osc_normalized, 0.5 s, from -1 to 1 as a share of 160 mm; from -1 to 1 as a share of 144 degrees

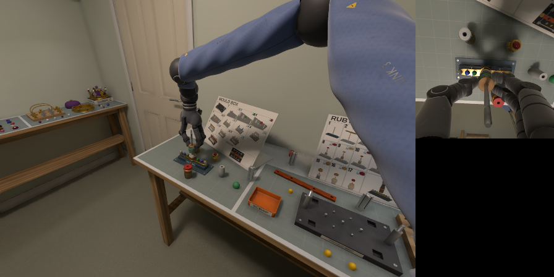R 830 102 966, -1 0 -100, -55 -83 1, 26, tips 0 -24 176, 15 23 178, -15 27 178. Base. Head 2 28. Camera 149 1 1364, 88 3 -47, 3 -100 0

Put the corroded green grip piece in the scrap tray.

[-0.002, 0.005, 0.490, 0.000, 0.000, 0.000, 0.86, 0.000, 0.028, -0.008, 0.000, -0.016, -0.001, 0.000, -0.013, -0.006, 0.000, 0.000, 0.000, 0.000, 0.000]
